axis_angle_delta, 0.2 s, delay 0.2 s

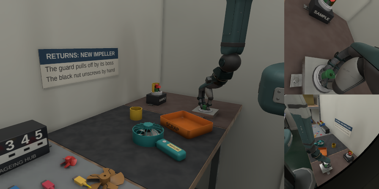R 414 -212 839, -3 -2 -100, 87 -50 -2, 16, tips 14 30 124, 24 61 125, 4 62 125. Camera 63 601 1111, 65 -71 -25, -74 -68 1

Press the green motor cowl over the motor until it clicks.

position: -0.1 0.1 -1.2; rotation: 0.69 0.68 0.24 0.4; gripper: 0.2; thumb: 0.5 3.5 -1.5; index: -0.4 -2.1 -0.9; middle: 0.1 -1.3 -0.5
